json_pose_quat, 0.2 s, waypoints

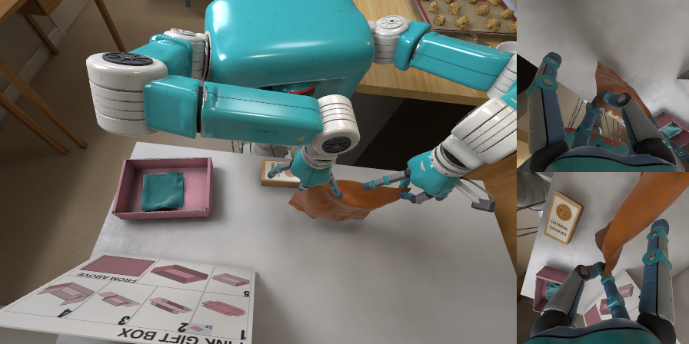R 398 -46 981, 0 0 -100, 87 -48 0, 0, tips 0 -4 124, 83 0 119, 0 3 127, -75 0 122. L 466 156 1013, 1 0 -100, 95 -32 1, 0, tips 0 4 124, 75 0 122, 0 -7 124, -83 0 119. Base. Camera 606 -216 1488, -45 13 -88, 19 98 5
{"right": {"position": [0.398, -0.046, 0.981], "rotation": [0.000, -0.862, -0.508, 0.002], "gripper": 0.000, "thumb": [0.000, -0.004, 0.124], "index": [0.083, 0.000, 0.119], "middle": [0.000, 0.003, 0.127], "ring": [-0.075, 0.000, 0.122]}, "left": {"position": [0.466, 0.156, 1.013], "rotation": [0.003, 0.813, 0.583, 0.001], "gripper": 0.000, "thumb": [0.000, 0.004, 0.124], "index": [0.075, 0.000, 0.122], "middle": [0.000, -0.007, 0.124], "ring": [-0.083, 0.000, 0.119]}, "base": [0.000, 0.000, 0.000]}

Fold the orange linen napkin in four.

{"right": {"position": [0.405, -0.049, 0.974], "rotation": [0.000, -0.862, -0.507, -0.002], "thumb": [0.000, 0.012, 0.114], "index": [0.085, 0.000, 0.118], "middle": [0.000, -0.023, 0.110]}, "left": {"position": [0.472, 0.154, 1.006], "rotation": [0.004, 0.813, 0.583, 0.001], "thumb": [0.000, -0.011, 0.115], "middle": [0.000, 0.016, 0.110], "ring": [-0.085, 0.000, 0.117]}}
